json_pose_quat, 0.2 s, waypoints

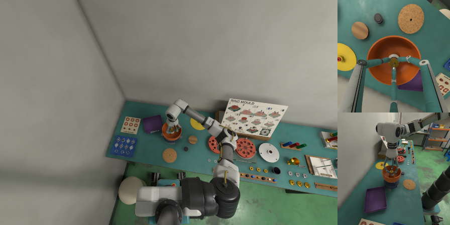R 479 -32 147, 0 0 -100, 15 99 0, 26, tips 0 -19 200, 17 10 200, -17 11 200. Base. Camera 43 -7 1226, 48 0 -88, -1 -100 0
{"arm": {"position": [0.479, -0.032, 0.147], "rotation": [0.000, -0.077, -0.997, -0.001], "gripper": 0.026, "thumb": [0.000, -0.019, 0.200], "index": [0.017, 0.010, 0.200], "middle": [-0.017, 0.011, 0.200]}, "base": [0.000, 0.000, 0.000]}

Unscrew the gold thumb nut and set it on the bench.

{"arm": {"position": [0.479, -0.031, 0.146], "rotation": [0.001, 0.156, -0.988, -0.002], "gripper": 0.011, "thumb": [0.000, -0.012, 0.197], "index": [0.009, 0.006, 0.197], "middle": [-0.010, 0.006, 0.197]}, "base": [0.001, 0.001, 0.000]}
